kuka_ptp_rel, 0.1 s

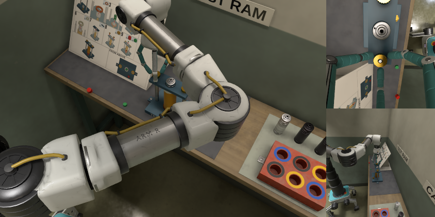R joints 88 54 -84 109 89 -94 -82, 560 -264 174, 0 0 -100, -73 68 0, 32, tips 0 -22 200, 19 11 199, -19 11 199. Torso joints 427. Base. Camera -74 -487 938, 54 17 -82, 29 -96 0

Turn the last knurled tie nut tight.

PTP_REL {A1 -0.31, A2 0.05, A3 0.35, A4 -0.04, A5 -0.14, A6 -0.14, A7 -12.03}
GRIP(32.1)
